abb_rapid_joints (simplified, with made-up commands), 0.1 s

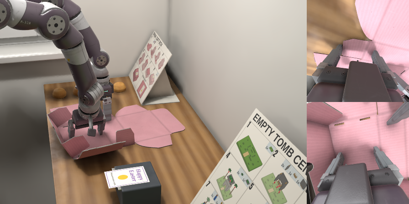R joints -14 50 48 65 66 27 -142, 429 -2 869, -3 43 -90, 100 7 0, 94. L joints -6 70 13 69 6 28 8, 524 132 866, 0 -5 -100, 13 -99 5, 94. Torso joints 853. Base. Camera 173 -1297 1673, 32 83 -46, 93 -36 1
T_ROB_R: MoveAbsJ [-13.6,50.4,47.7,65.1,65.8,27.5,-142.4], v10, fine, tool0;
T_ROB_R: g_MoveTo 93.9;
T_ROB_L: MoveAbsJ [-5.8,70.4,13.1,68.8,5.7,27.8,8.3], v10, fine, tool0;
T_ROB_L: g_MoveTo 94.0;
Set_torso [852.7];
Set_base [0.0,0.0,0.0];

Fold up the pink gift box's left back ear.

T_ROB_R: MoveAbsJ [-13.9,51.2,49.6,62.9,68.7,26.5,-145.2], v100, fine, tool0;
T_ROB_L: MoveAbsJ [-5.3,76.5,8.3,60.8,6.9,41.5,7.0], v400, fine, tool0;
T_ROB_L: g_MoveTo 93.9;
Set_torso [851.7];
Set_base [0.0,-0.1,0.0];
